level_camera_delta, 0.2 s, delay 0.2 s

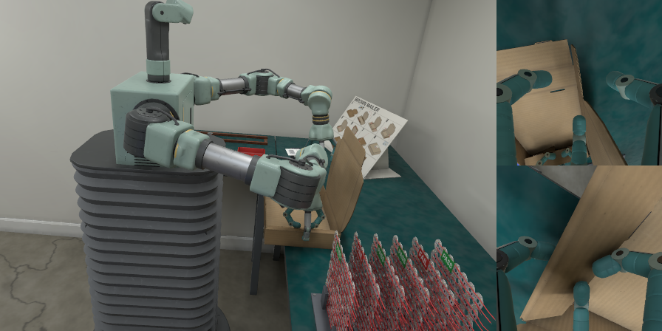R 213 632 938, 1 99 -12, 5 12 99, 37, tips 0 -36 136, 17 14 121, -17 13 121. L 315 525 1261, 16 98 -9, 92 -12 36, 70, tips 0 43 145, 38 -21 145, -37 -21 145. Base. Camera 661, 3 41 91, 100 -7 0

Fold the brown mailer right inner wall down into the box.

R496526492496500502471t500527485i488488500m512490502 L484503503507487500499t500499499i500500500m500500500 B500500500
